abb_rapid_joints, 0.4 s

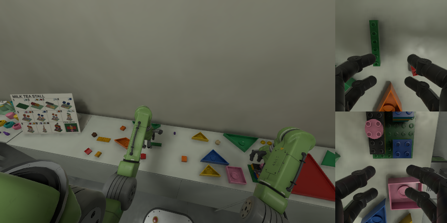R joints 31 -20 85 49 117 151 -96, 428 -408 107, 1 -1 -100, -100 -3 -1, 42, tips 18 -29 147, 18 29 147, -18 28 146, -18 -29 146. L joints 0 -24 80 58 64 -153 65, 466 199 86, 0 0 -100, -100 -2 0, 43, tips 19 30 146, 18 -30 146, -18 -29 146, -18 29 146. Torso joints 734. Base. Camera 114 15 725, 71 13 -70, 18 -98 0
T_ROB_R: MoveAbsJ [31.2,-20.0,85.3,49.3,117.0,151.2,-95.6], vmax, fine, tool0;
T_ROB_R: g_MoveTo 42.5;
T_ROB_R: Set_thumb [18.4,-29.2,146.8];
T_ROB_R: Set_index [18.4,29.3,146.9];
T_ROB_R: Set_middle [-18.4,28.4,146.4];
T_ROB_R: Set_ring [-18.4,-28.7,146.5];
T_ROB_L: MoveAbsJ [0.3,-23.9,80.2,58.3,64.1,-152.7,65.1], vmax, fine, tool0;
T_ROB_L: g_MoveTo 43.4;
T_ROB_L: Set_thumb [18.9,29.9,146.5];
T_ROB_L: Set_index [18.4,-29.5,146.3];
T_ROB_L: Set_middle [-18.4,-29.5,146.2];
T_ROB_L: Set_ring [-18.4,28.8,146.2];
Set_torso [734.3];
Set_base [0.0,0.0,0.0];

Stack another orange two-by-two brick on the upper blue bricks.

T_ROB_R: MoveAbsJ [15.9,-27.2,93.7,50.5,108.9,160.5,-89.2], vmax, fine, tool0;
T_ROB_R: Set_thumb [18.4,-29.3,146.8];
T_ROB_R: Set_index [18.4,29.2,146.9];
T_ROB_R: Set_middle [-18.4,28.4,146.3];
T_ROB_R: Set_ring [-18.4,-29.0,146.5];
T_ROB_L: MoveAbsJ [0.3,-23.9,80.6,58.1,64.3,-152.9,65.3], vmax, fine, tool0;
T_ROB_L: g_MoveTo 43.0;
T_ROB_L: Set_thumb [18.9,30.0,146.5];
T_ROB_L: Set_index [18.4,-29.8,146.5];
T_ROB_L: Set_middle [-18.4,-29.2,146.2];
T_ROB_L: Set_ring [-18.4,28.3,145.9];
Set_torso [732.4];
Set_base [0.0,0.1,0.0];
